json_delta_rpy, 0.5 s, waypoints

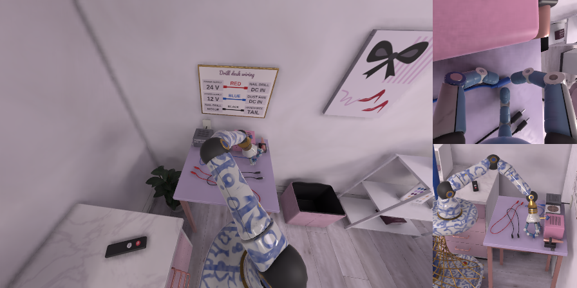R 616 -56 13, 15 -48 -86, -69 -67 26, 23, tips 0 -20 132, 17 10 132, -17 10 132. Base. Head 4 46. Camera 21 156 743, 70 4 -72, 6 -100 0

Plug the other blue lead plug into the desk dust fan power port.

{"arm": {"position": {"x": -0.9, "y": -0.1, "z": -6.7}, "thumb": {"thumb_x": 0.0, "thumb_y": 0.4, "thumb_z": -0.3}, "index": {"index_x": 0.3, "index_y": 0.1, "index_z": 0.0}, "middle": {"middle_x": -0.2, "middle_y": 0.1, "middle_z": 0.0}}}
